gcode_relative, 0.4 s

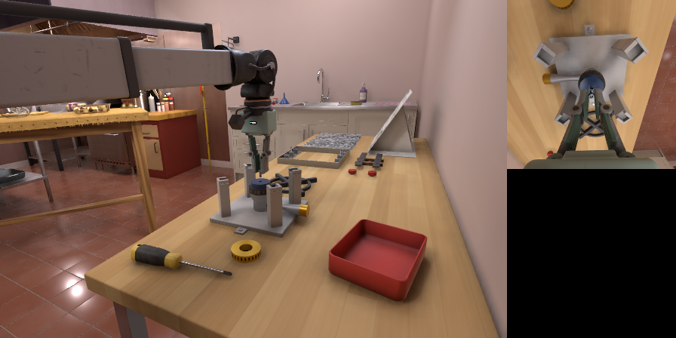R 826 -228 124, 0 0 -100, 3 100 0, 9. Base. Camera 239 -508 311, 85 44 -28, 44 -90 -4

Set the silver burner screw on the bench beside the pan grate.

G91 G1 X58.0 Y-69.0 Z16.0 A0.0 B-0.1 C0.5 S0.0
